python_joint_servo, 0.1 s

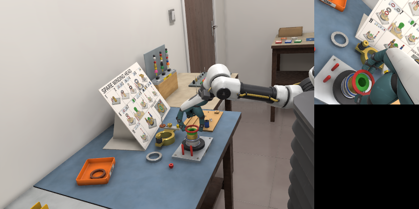R joints -6 24 115 9 -73 27, 418 -354 94, 1 0 -100, 96 -28 1, 48, tips 14 14 125, 24 77 126, 7 77 125, -10 43 56, -22 42 51. Torso joints 440. Base. Camera 344 560 567, 19 -91 -37, -98 -15 -13
arm.servo_j([-0.098, 0.427, 2.005, 0.151, -1.274, 0.463])
arm.gripper.move(0.048)
arm.move_thumb(0.014, 0.014, 0.125)
arm.move_index(0.024, 0.077, 0.126)
arm.move_middle(0.007, 0.077, 0.125)
arm.move_ring(-0.010, 0.043, 0.056)
arm.move_little(-0.022, 0.042, 0.051)
torso.move(0.440)
base.move(0.000, 0.000, 0.000)

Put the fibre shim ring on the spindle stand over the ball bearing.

arm.servo_j([-0.097, 0.419, 1.992, 0.146, -1.261, 0.458])
arm.gripper.move(0.033)
arm.move_thumb(0.014, 0.022, 0.124)
arm.move_index(0.023, 0.073, 0.124)
arm.move_middle(0.007, 0.074, 0.125)
arm.move_ring(-0.010, 0.044, 0.055)
